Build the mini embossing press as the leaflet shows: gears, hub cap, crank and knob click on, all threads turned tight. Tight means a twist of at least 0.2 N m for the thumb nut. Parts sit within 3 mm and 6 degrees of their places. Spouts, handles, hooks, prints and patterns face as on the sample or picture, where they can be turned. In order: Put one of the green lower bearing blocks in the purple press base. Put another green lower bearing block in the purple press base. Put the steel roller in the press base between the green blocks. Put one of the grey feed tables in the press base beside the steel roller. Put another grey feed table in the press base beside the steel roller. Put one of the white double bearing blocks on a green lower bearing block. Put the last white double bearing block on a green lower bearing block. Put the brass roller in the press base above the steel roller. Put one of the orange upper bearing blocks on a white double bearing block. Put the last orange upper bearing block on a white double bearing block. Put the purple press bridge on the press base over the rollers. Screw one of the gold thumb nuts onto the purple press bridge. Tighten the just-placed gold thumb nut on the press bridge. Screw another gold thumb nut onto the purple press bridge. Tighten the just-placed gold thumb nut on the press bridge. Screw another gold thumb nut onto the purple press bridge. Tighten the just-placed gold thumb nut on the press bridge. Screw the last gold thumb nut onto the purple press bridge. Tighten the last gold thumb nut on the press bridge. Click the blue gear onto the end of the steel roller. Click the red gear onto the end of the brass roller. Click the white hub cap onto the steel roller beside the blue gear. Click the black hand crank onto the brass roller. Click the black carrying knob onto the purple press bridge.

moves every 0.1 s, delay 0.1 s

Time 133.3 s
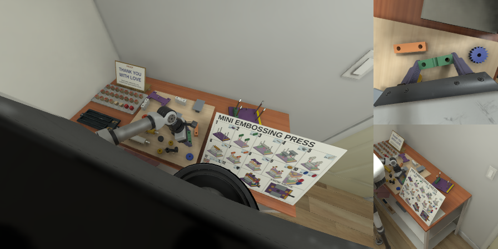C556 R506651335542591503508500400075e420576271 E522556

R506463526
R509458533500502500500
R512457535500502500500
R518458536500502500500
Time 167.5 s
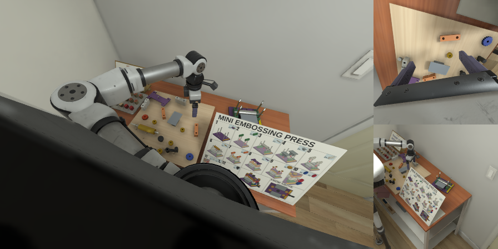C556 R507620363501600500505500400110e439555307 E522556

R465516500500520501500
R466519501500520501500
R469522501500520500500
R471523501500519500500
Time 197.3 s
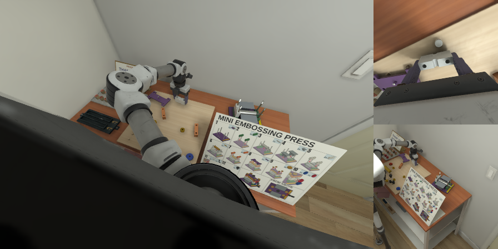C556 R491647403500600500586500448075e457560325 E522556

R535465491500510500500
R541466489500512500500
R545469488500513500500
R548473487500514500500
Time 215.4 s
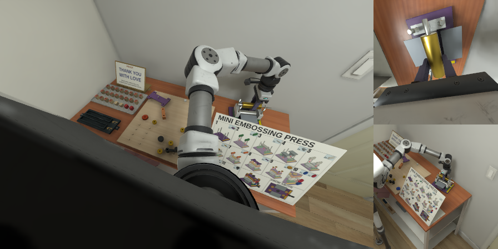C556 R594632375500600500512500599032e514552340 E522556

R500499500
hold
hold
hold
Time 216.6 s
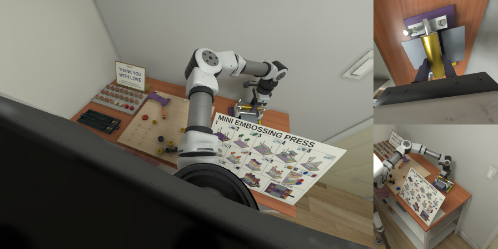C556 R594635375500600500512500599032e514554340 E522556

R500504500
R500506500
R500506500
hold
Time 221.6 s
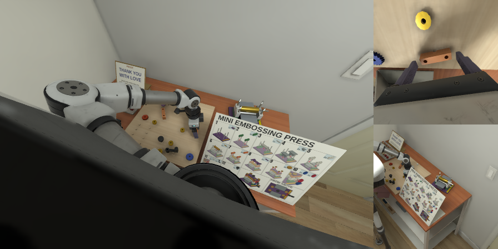C556 R516651348517598499506500600096e438552305 E522556

R500509500
R500503500
hold
R500500500500500500466
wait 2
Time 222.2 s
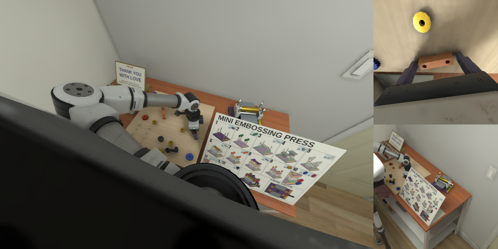C556 R516654348517598499506500600096e438555306 E522556

hold
hold
hold
hold
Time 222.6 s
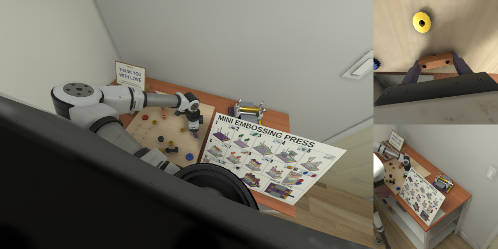C556 R516654348517598499506500600075e438555306 E522556

hold
R501492501
R502483503
R508474512
R516469521500501499500
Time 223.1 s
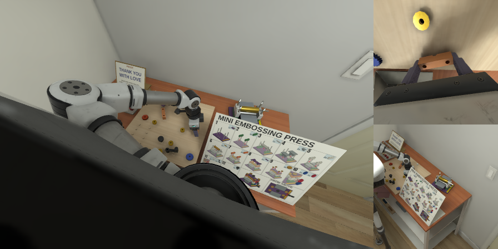C556 R516649349517598499506500600075e439553306 E522556

R522465529
R526464531500501500500
R530464530500501500500
R533466529500502500500
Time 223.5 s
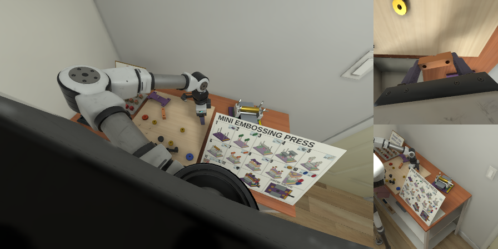C556 R525635361518598498508500600075e445548311 E522556

R538471526
R544476522501501500500
R549481517501501500500
R551484514e539501525
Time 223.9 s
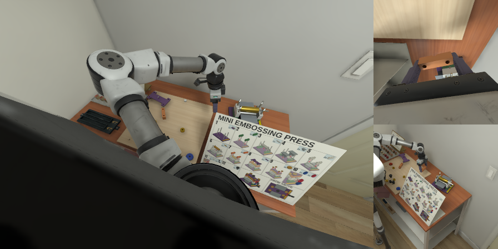C556 R542624371518598498510500600075e458545321 E522556

R553489510500501500500
R553494508
R551499506
R546502505501501499500
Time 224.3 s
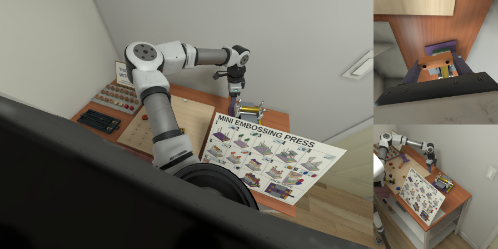C556 R564619375517598498511500599075e475546331 E522556

R534504504
R521504503
R509502502500500500500
R503500501
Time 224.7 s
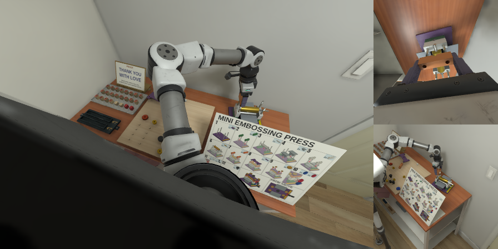C556 R576621377518598498512500599075e487548336 E522556

hold
R500500500
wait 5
R501503500500500501500
R501507500
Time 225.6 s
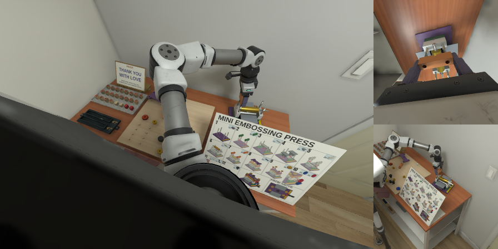C556 R577621377518598498512500599075e488548337 E522556

R500508499500500501500
R500506500
R500505500
R500506500
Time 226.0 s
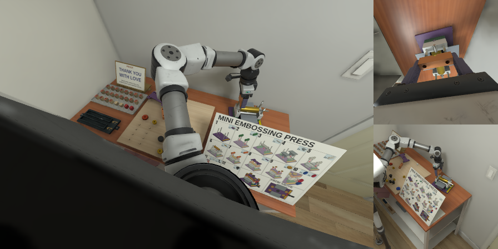C556 R577624377517599498512500599075e489549337 E522556

R500508499
R500510500
R500511500
R500509500
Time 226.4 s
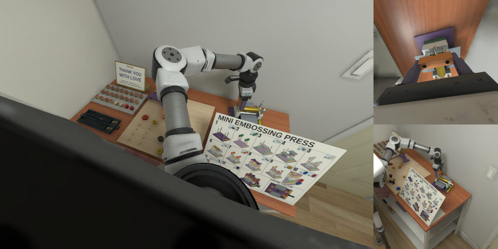C556 R577627377517599498512500599075e489550338 E522556

R500505500
R500502500
hold
hold
R500505500
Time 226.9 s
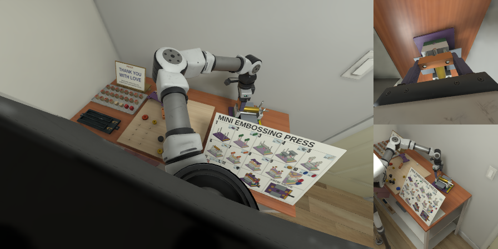C556 R577629377517599498512500599075e489552338 E522556

R500510500
R500512500
R500511500
R500509500
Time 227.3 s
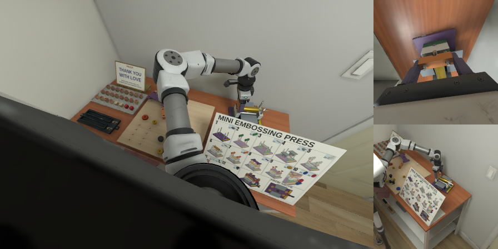C556 R577633377517599498512500599075e490553338 E522556

R500507500
hold
hold
hold
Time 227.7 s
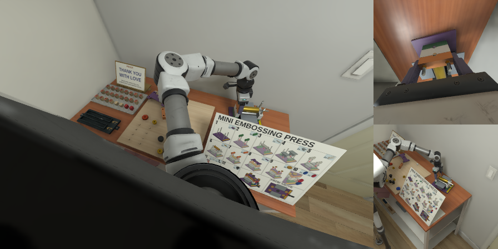C556 R577636377517599498512500599075e490555339 E522556

R500500500500500500510
hold
hold
hold
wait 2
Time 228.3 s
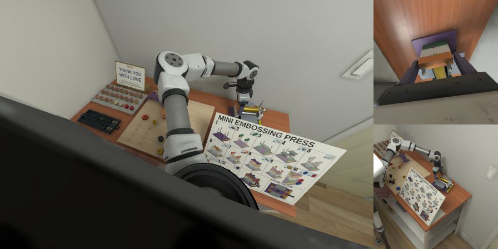C556 R577636377517599498512500599085e490555339 E522556

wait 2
R500492500
R500482500
R499472500
R497469500
R484474500500499501500
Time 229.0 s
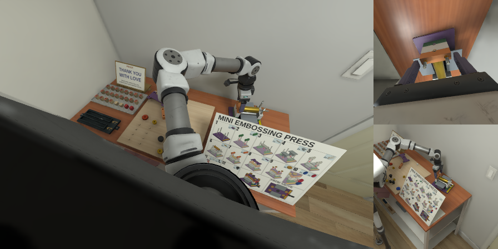C556 R577629377517599498512500599085e489551338 E522556

R469482501500498502500
R454489501499496502500
R446494501499496502500
R442497502500496502500e459495481
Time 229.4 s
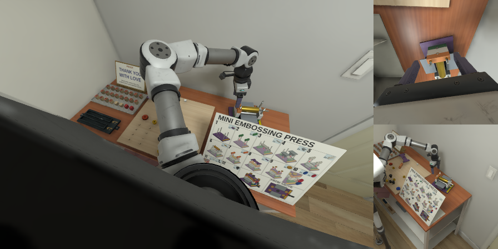C556 R565621377515599499509500600085e481545334 E522556

R442497502500496502500
R442498501499495503500
R442500501499496503500
R442501501499496503500
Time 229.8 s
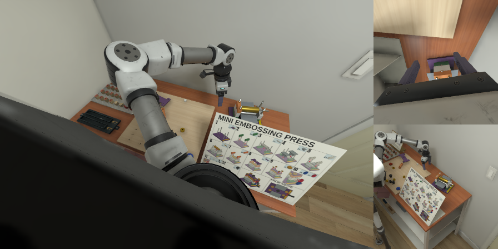C556 R542619377512599499503501600085e465543325 E522556

R441502502500496502500
R441502501500495502500e468508477
R442503501500495503500e467516477
R442504501499496503500
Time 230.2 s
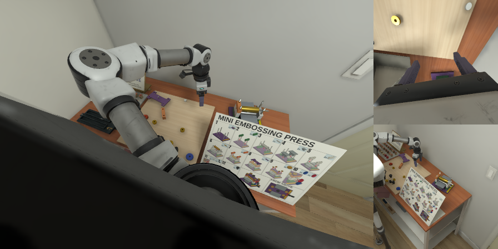C556 R517620378509600500497501600085e451542315 E522556

R442506502500496503500
R443510502500495503500
R445516501500495502500
R448524501500496502500
